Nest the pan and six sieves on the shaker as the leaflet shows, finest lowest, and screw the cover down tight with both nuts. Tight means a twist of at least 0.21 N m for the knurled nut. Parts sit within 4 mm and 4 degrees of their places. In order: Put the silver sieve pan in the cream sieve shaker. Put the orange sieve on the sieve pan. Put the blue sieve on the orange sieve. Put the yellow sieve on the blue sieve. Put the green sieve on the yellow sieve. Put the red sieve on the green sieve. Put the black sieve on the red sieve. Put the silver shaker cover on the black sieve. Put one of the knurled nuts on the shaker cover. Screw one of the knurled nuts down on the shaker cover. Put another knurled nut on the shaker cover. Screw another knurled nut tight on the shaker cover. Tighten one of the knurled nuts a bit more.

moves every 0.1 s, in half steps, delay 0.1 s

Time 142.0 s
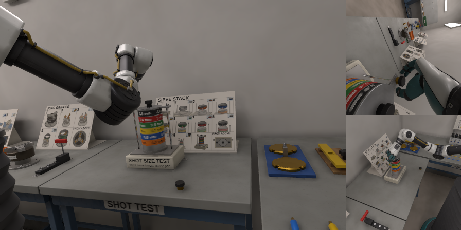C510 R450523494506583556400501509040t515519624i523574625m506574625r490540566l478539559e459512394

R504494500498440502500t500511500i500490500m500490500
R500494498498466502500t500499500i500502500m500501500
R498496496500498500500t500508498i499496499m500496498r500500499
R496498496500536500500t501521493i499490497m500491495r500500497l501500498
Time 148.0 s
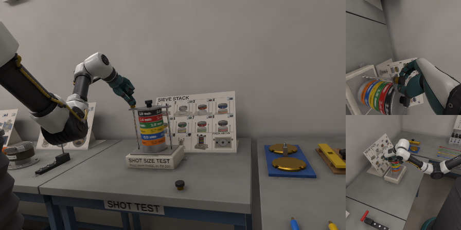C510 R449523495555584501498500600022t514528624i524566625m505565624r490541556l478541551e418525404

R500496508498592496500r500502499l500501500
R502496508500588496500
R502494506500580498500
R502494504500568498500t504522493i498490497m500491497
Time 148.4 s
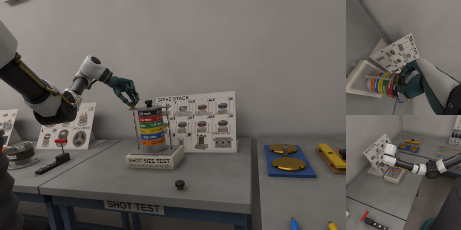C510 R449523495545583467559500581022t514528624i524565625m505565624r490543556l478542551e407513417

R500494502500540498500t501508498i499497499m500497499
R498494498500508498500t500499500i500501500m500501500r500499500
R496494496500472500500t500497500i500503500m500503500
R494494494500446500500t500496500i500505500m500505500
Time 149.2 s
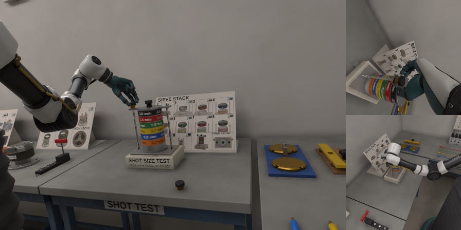C510 R449523495553583484528500596040t515519624i524574625m505574625r490542559l478540553e408518413

R499496488500408500500i500501501r500500503
R500496490500412500500t500501500r500500502l500500502
R500496490500416502500
R500496490500418502500r500500502l500500502
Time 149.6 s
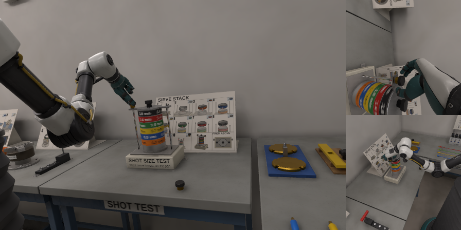C510 R449523495553583520464500593040t515519624i524575626m506574625r490541563l479539557e423527401

R502496490500418502500r500500502
R504496492500418502500l500500501
R506496492498420502500r500499501
R508496494498418502500
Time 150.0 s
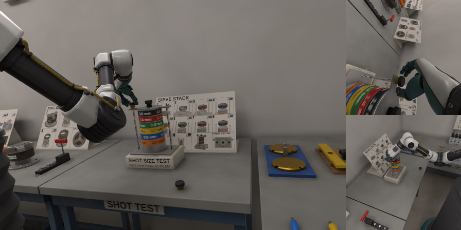C510 R449523494533582546418501558040t515519624i524575626m506574625r490541565l478539559e448522392

R510496496498412504500
R512496499498410504500t500506501i500492500m500492500
R510494498500418502500t500511501i500487500m500488500
R504494498500434502500t500511500i500493500m500492500
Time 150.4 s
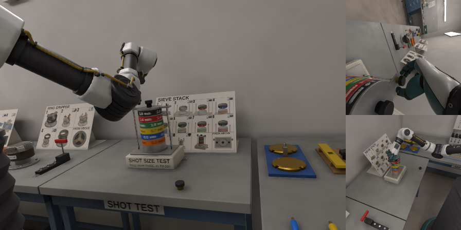C510 R450523494500583556400501499032t515522625i524570626m506570626r490540566l478539559e458510397

R500494498500462502500t500506499i500499499m500500499
Rt500508498i499493498m500496498
Rt501519494i498487496m499489496r500500498l501500498
Rt502529489i498482495m499484494r500500497
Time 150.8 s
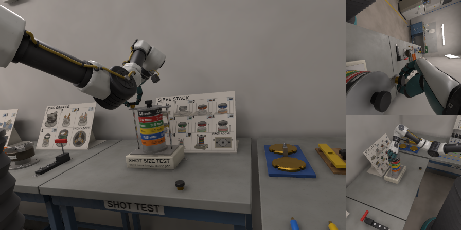C510 R450523494486583554403500475024t515527625i524567626m506566625r490540566l478539559e455503405

R498494496t503531487i498482494m499485493r500500497l501501497
Rt503531488m500485494r500500497
R498494496500498500500i497482494r500500497l500500498
R498494496500496500500r500500497l500500498
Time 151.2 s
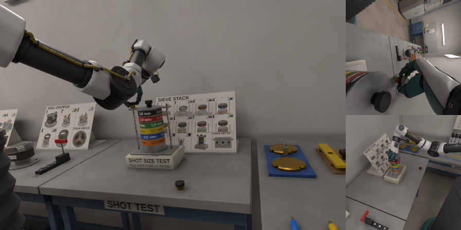C510 R450523494486583554403500475022t515528624i525565626m506565625r490540562l479540556e455503405

R498494496500512500500t503530489i497483495r500500497l500500498
R494494496500540498500t503528489i497484495m499486494r500501497l500501498
R492496496500568498500t503527490i497485495m499487494l500501498
R490496496500586500500t503525491m499488495r500501498l500501498
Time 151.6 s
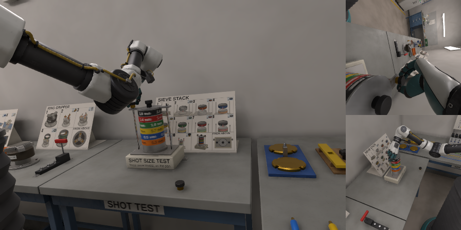C510 R450523494496583555400501493022t515528624i525565626m506565625r490540558l479541553e457506402

R488496497500592500500t502524492i497486495r499501498
R488494501502588500500t503523492l500501499
R488494501502584500500i497487496r499501499
R490494504502584500500t504525491i497486495r500502499
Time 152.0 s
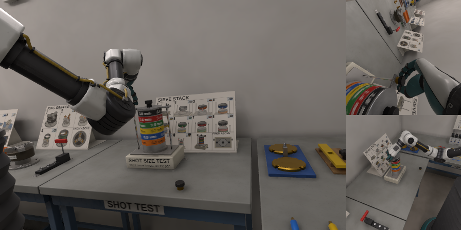C510 R450523494529583547415500553022t514528624i525565626m506565625r490541556l478542551e455517392

R492494504502582500500t504526490i497485495
R494494506500582498500
R494494506500582498500t504528490m500487495
R496494506500588498500i498484495
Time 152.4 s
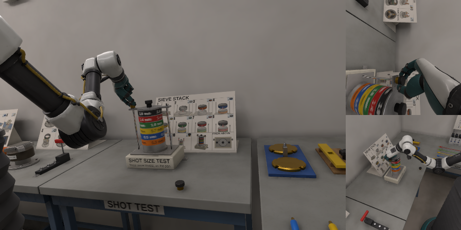C510 R449523495550584523458500591022t515527624i524565626m505564625r490543556l478542551e433527398

R496494508500592498500t503529490
R498494508500594498500t503528490
R498494508500594498500
R500494508498590496500t504527491i497486496m500488496
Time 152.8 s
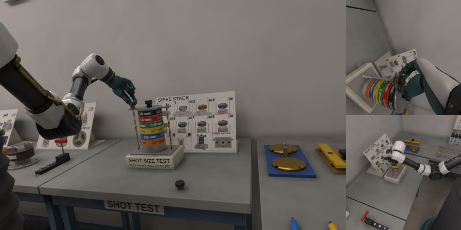C510 R449523495553584488522500598022t514527624i525564626m506564625r490543556l478542551e412522408

R502494506498584496500
R502494504500578498500t504526492i497487496m500489496
R500494502500558498500t502515496i498493498m500494498
Rt500502500i500499500m500499500
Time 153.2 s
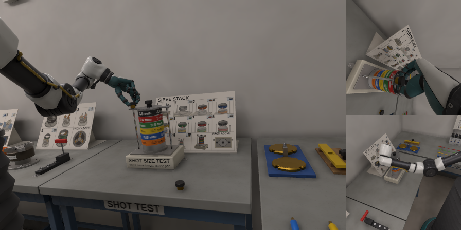C510 R449523496539583460572500569022t515526624i524564626m506564625r490543556l478542551e406507421

R496494496500492500500t500499500i501502500m500502500
R494494494502460500500t500497500i501504500m500504500
R492496492502436500500t500493499i500510499m500509499r500499502l500499501
R492498490500422500500t500492499i499509499m500509499r500498504l500498503
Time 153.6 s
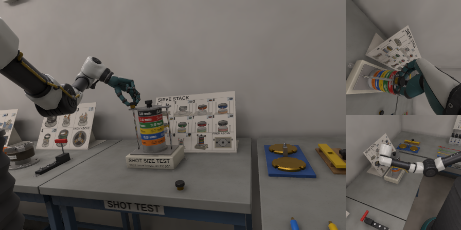C510 R449523496543583465563500578029t515523625i525567626m506567626r490543556l478542551e406508421

R495496488500414500500t500496500i499506500m500506500r500497505l501498506
R497496488500410500500t501500500i499501500r500499506l500499504
R499496488500408500500t500502500l500500502
R500496490500408500500r500500504l500500502
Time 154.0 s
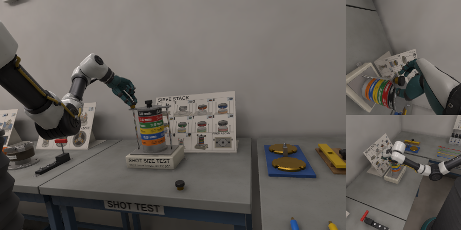C510 R449523495556583497506500600042t515518624i524575625m506575625r490540562l478540556e411522409

R500496490500412500500r500500502
R500496490500416502500r500500502
R502498490500418502500l501500501
R504496490500420502500
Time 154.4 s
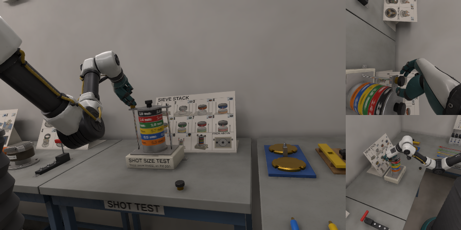C510 R449523495548583531446500584040t515519624i524575625m506575625r490540565l478540558e431527398

R504496490498420502500
R506496492498418502500l500499501
R508498494498414504500
R512498497498410504500
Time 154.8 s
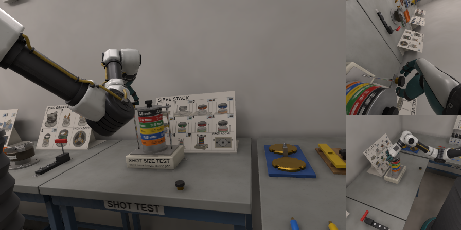C510 R449523494523583551408501540040t515519624i524575625m506575625r490541566l479539559e454518392

R512494499500412504500t500511500i500488500m500488500
R508494500500422502500
R502494500500444502500t500508500i500492500m500493500
R500494498500468502500t501504499i499498499m500499499r500500499l500500499
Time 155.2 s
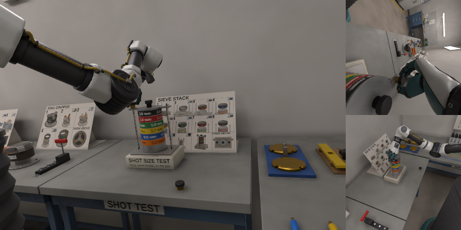C510 R450523494490583555402500481025t515526625i524567626m506566626r490540566l478539560e457506401

R498496496498502500500t501517494i498493497m500495496r500500497l501500498
R496496496498538498500t502527489i498488495m499489494l501500497
R492496496498568498500t502527490i498487496r500500497
R488496495500584500500t503527490i498484495m499486495r500500497l501501497
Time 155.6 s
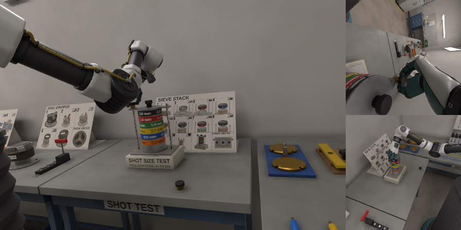C510 R450523494495583555400500491023t515529623i524567625m506566624r490540563l479539557e457505402

R486496497502592500500r500500497
R486494501502590500500r500500497l500500498
R488494503502586500500t504528489m500487495r500500497l500500498
R490494504502582500500
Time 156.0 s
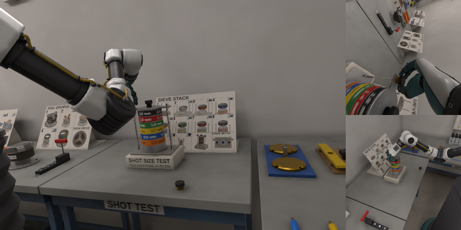C510 R450523494529583547415500552022t514528624i524566625m505565624r490540560l479540554e455517392

R492496506500580500500i498486496m500488495r500501498l500501498
R494496506500582498500
R494496508500584498500
R496496508500588498500r499501499l500501499
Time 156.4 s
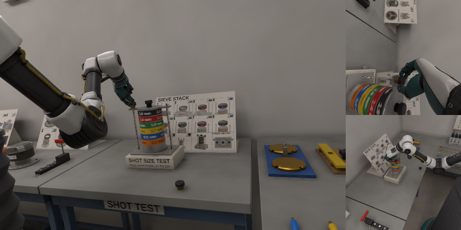C510 R449523495550583524457499590022t514528624i524566625m506565625r490541557l479540552e434527397

R496496508498590498500
R498496510498594498500
R500496510500594498500r500501499
R500496508500592496500
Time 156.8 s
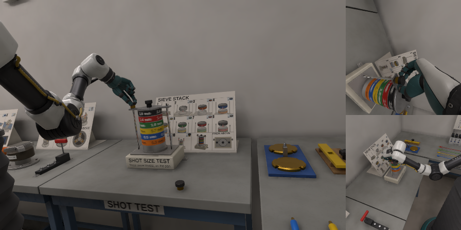C510 R449523495554584489520500598022t514528624i524566625m506565624r490542557l478541551e412523408

R502496508498588498500
R504496506498578498500
R502494504500562498500
R500494500500534498500
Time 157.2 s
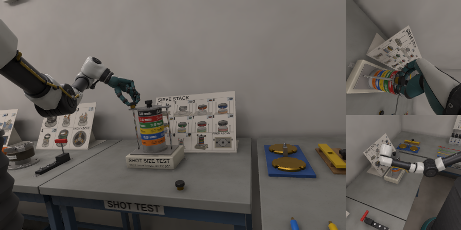C510 R449524496539583460571500571022t514528624i524565625m506565624r490542556l478541551e406508421

hold
hold
R498494498500498500500t504525491i498489496m500490497
R498494498500490500500t502511498i499495499m500496499
R496494496500470500500t500499500i500501500m500501500
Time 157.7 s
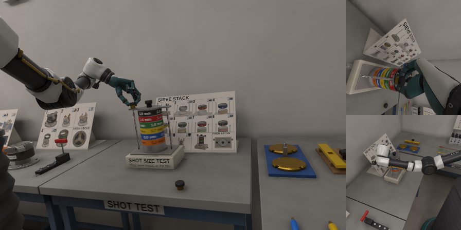C510 R449523496536583457577500564022t514528624i524565625m506565624r490542556l478541551e406503424

R494496494500446500500t499497500i500503500m500503500
R492496492500426500500t499496500i500504500m500505500
R495496488500414498500t500493500i500508500m500509500r500500503l500500502
R497496488500412498500i500506500m500506500r500499504l500499503
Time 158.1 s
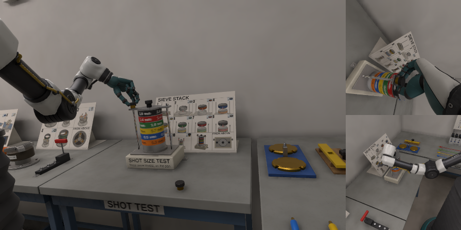C510 R449523496548583472550500587029t514524624i524568625m506568625r490542556l478541551e407514416

R497496488500408500500t501497500r500497504l501498506
R499496488500408502500r500499505
R501498488500410502500r500499505l500500503
R502496490500414500500r500500504l500500502
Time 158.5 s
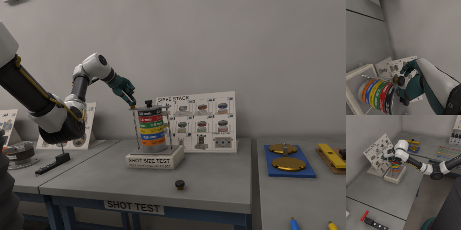C510 R449523495556583507487500599040t514519624i524574625m506574625r490540561l479539557e418526404

R502496490500418502500l500500502
R502496490500420502500
R502496490500420502500r500500501
R504496492498420502500
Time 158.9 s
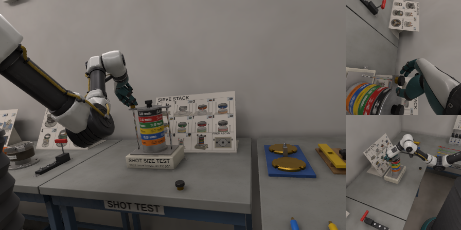C510 R449523494542582538433500574040t515519624i524574625m506574625r490540565l478540559e442525394

R508498494498416504500
R510496496498412504500
R512496499498410502500t500507500i499493500m501494500
R510494498500418502500t500512500i499489500m501489500
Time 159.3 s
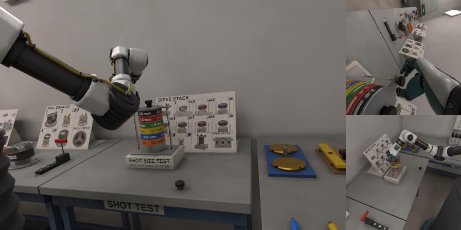C510 R450524494513583554403501522040t515519624i524574625m506574625r490540566l478540559e458513393

R504494500500432504500t500511500i500489500m500489500
R502494498500458502500t501502500i500500499m500501500
R500496496500488500500t501512496i499495498m499497497r500501498l501500498
R496496496498526498500t502524491i498490496m499492495r500500497
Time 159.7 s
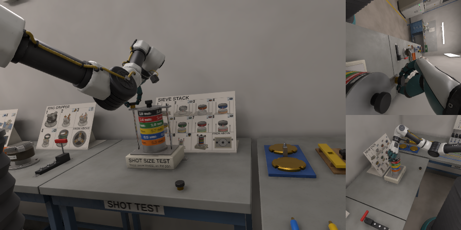C510 R450523494486583554403500475026t516526625i524567626m506566626r490540566l478540559e455503405

R492496496498556500500t502527490i498487496m499489495r500500497l501500497
R488496495500578500500t502527490i498484496m500487496r500500497
R486496497500590500500r500500497l500500498
R486496499502590500500r500500497l500500498
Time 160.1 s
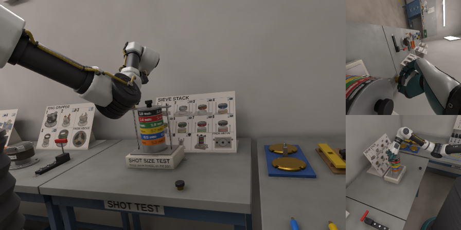C510 R450524494505583555400500509022t514529624i524567625m506566624r490540563l479540556e459510396

R488496501502586500500i498485495r500500497l500500498
R490496504502584500500
R490496506500582498500t504528489r500501497l500501498
R492496506500582498500
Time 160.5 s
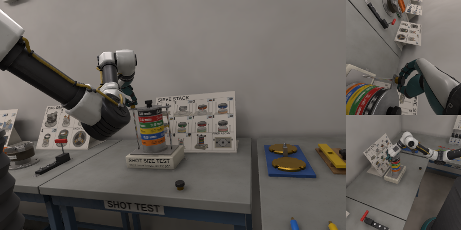C510 R449523494535583543424499565022t514528624i524566625m506565624r490540559l479540554e448522392

R494496506500582498500
R496496508500584498500r499501499l500501498
R496496508498590498500
R498496508498594498500
